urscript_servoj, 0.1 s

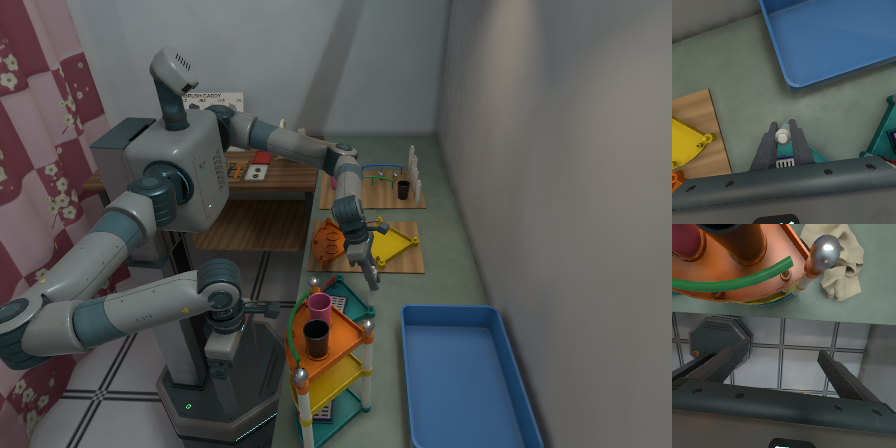R joints 82 96 -71 117 95 -99 22, 384 -580 256, 0 0 -100, 0 -100 0, 128. L joints 77 -2 -82 84 58 -93 78, 632 -150 140, 30 -3 -95, -9 -100 0, 21. Torso joints 753. Base. Camera 668 -1091 1031, -12 80 -59, 99 14 -2
servoj([1.4293, 1.6706, -1.2419, 2.0391, 1.6663, -1.7322, 0.3792]) # right
rq_move(0) # right
servoj([1.3436, -0.0384, -1.4329, 1.4713, 1.0198, -1.6266, 1.3654]) # left
rq_move(214) # left
set_torso([0.753])
set_base([0.000, 0.000, 0.0000])

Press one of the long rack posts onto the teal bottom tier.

servoj([1.3352, -0.0369, -1.4385, 1.4716, 1.0124, -1.6202, 1.3666]) # left
rq_move(255) # left
set_base([0.000, 0.000, 0.0001])
